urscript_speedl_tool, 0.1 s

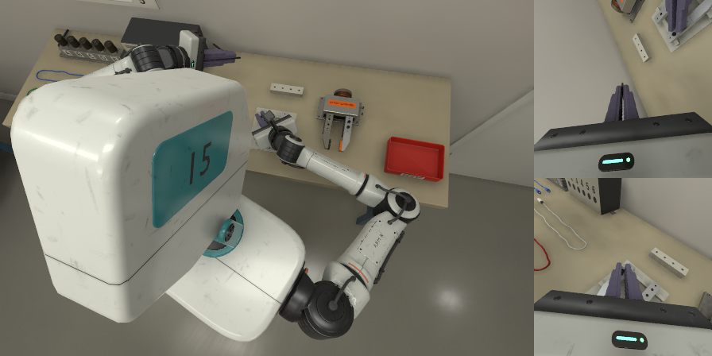R -77 794 462, -36 58 73, 90 0 44, 8. L -156 638 579, 62 58 54, -36 81 -46, 4. Base. Camera 846, -7 95 29, 100 7 0

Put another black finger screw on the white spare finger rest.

speedl(in_tool([-0.022, -0.001, 0.015, 0.00, 0.00, 0.00]), a=5) # right
rq_move(255) # right
speedl(in_tool([0.000, 0.000, 0.000, 0.00, 0.00, 0.00]), a=5) # left
rq_move(255) # left
set_base([0.000, 0.000, 0.00])
